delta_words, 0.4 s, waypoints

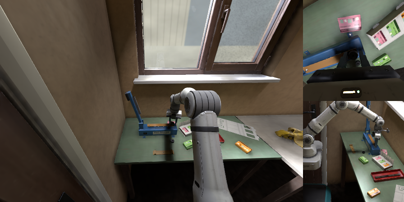R 176 584 625, 0 100 -1, 97 -1 -26, 35. Camera 688, 0 51 86, 100 0 0

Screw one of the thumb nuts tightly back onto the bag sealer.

R up 1 tipaway 0 close 13
